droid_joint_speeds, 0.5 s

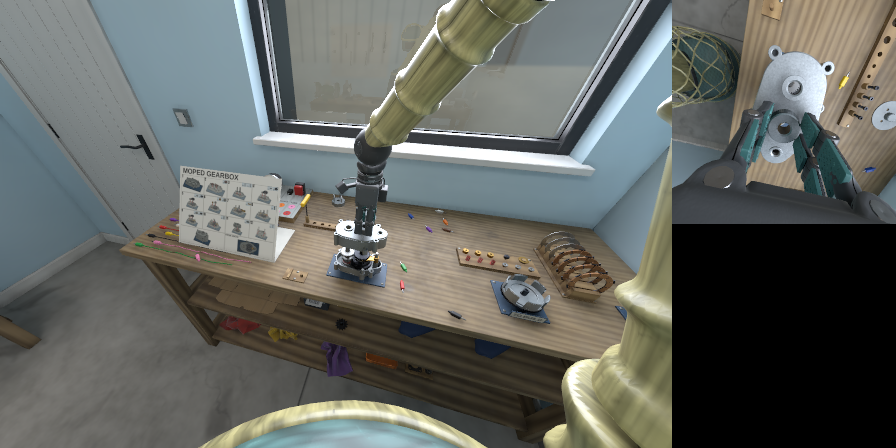R joints 158 5 11 117 -13 -42 130, 639 -161 208, 1 0 -100, 92 -39 1, 38. Torso joints 618. Base. Camera 136 -12 618, 78 -10 -62, -13 -99 0

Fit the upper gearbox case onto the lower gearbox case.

[-0.09, -0.02, -0.02, 0.04, 0.02, 0.13, 0.00, 0.75, 0.000, 0.000, 0.000, 0.000]
